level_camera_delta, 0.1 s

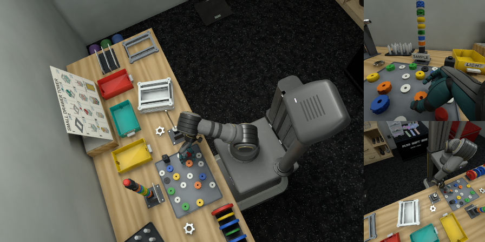R -199 1473 369, 23 70 -67, -95 0 -32, 31, tips 13 9 105, 12 69 106, 5 37 62. Base. Camera 2268, -15 92 37, 99 16 0

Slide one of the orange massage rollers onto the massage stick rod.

R500514500500500500501t500500500i500500500m500500500 B500500500
